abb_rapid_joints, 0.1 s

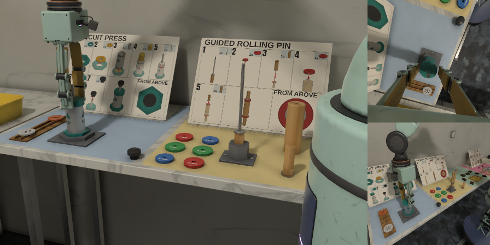R joints 26 52 92 0 36 -36, 798 -372 128, 0 0 -100, -17 99 0, 70. Torso joints 228. Base. Camera 157 519 419, 30 -89 -33, -95 -32 0
MoveAbsJ [26.0,52.0,92.0,0.3,35.9,-35.8], vmax, fine, tool0;
g_MoveTo 70.4;
Set_torso [227.8];
Set_base [0.0,0.0,0.0];

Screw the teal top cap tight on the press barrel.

MoveAbsJ [26.0,52.0,91.9,0.3,36.1,-56.3], vmax, fine, tool0;
Set_base [0.1,0.0,0.0];
